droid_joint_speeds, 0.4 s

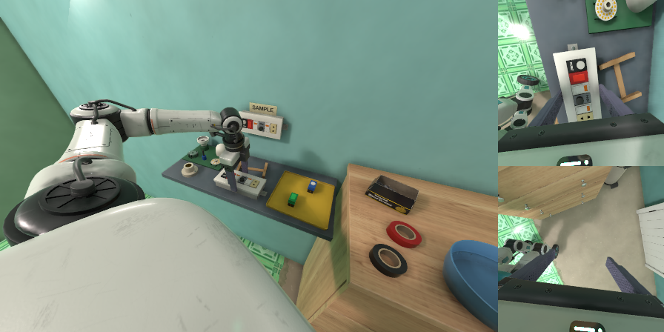R joints 37 108 -24 104 107 -100 7, 305 -525 1063, 0 0 -100, 0 -100 0, 128. L joints 73 91 -79 111 -98 79 -41, 383 480 897, 12 6 -99, 87 47 14, 87. Torso joints 361. Base. Head 53 38. Camera 119 67 1344, 47 63 -61, 80 -60 0

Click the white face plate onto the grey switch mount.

[0.04, 0.04, -0.07, 0.00, 0.02, 0.03, -0.04, 0.00, 0.04, 0.03, 0.07, 0.06, 0.02, 0.10, 0.02, 0.40, -0.001, 0.000, 0.000, 0.000, 0.00, 0.00]
